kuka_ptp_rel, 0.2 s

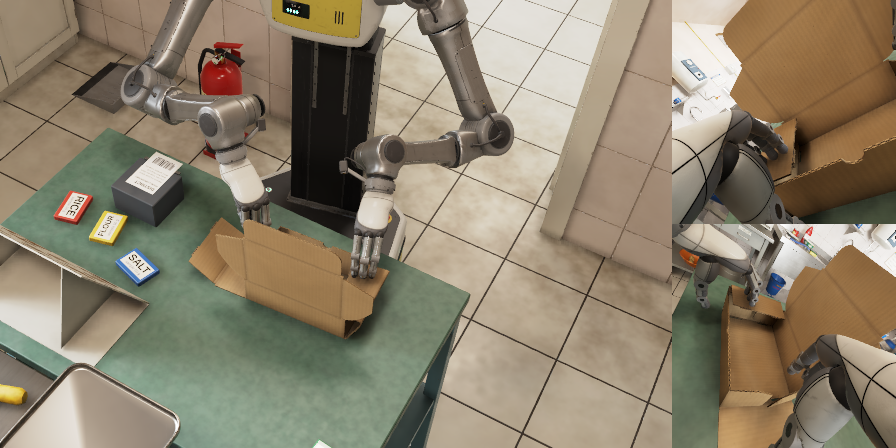R joints 45 22 -44 109 38 -82 23, 617 21 942, 0 0 -100, 70 71 0, 72, tips 9 -9 133, 16 112 134, 7 47 81, -11 43 71. L joints 14 37 -34 120 -7 -73 57, 611 259 893, 32 4 -94, -94 -11 -33, 80, tips 11 -3 134, 25 -99 135, 7 -100 135, -11 -99 131. Torso joints 753. Base. Camera 1778 466 2362, -64 -15 -75, -28 96 5

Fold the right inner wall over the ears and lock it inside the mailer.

R: PTP_REL {A1 -2.57, A2 0.37, A3 0.94, A4 2.26, A5 -4.60, A6 -2.49, A7 6.34}
R: GRIP(59.7)
R: SET_thumb({thumb_x 1.1, thumb_y 6.7, thumb_z -0.8})
R: SET_index({index_x 0.0, index_y -6.7, index_z 0.2})
L: GRIP(65.1)
